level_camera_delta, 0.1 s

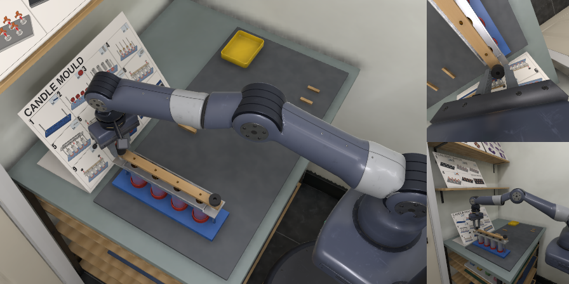R -226 1008 658, -1 100 1, -75 0 -66, 28. Base. Camera 1166, 1 83 56, 100 -1 0

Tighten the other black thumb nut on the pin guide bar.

R500500501500503500490 B500500500
